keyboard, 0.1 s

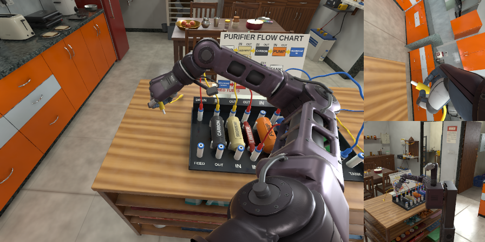R -68 327 384, -30 89 35, -83 -6 -56, 3, tips 15 28 90, 15 48 91, 5 38 53, -8 36 47, -18 35 43. Base. Head -41 46. Camera 609, 0 72 70, 100 0 0

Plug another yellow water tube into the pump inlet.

> a2 r13 w3 i4 q2 j1 x3
